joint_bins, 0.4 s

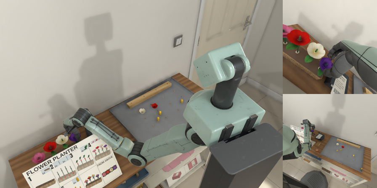R joints -47 34 93 -15 -93 20, 569 466 162, 0 0 -100, 93 36 0, 53, tips 19 20 149, 31 92 150, 8 92 150, -14 49 79. Torso joints 635. Base. Camera -337 438 1215, 68 -30 -67, -41 -91 -1

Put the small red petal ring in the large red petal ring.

129 130 131 128 123 126 123 128 127 128 128 129 128 128 130 128 128 128 128 128 128 128 128
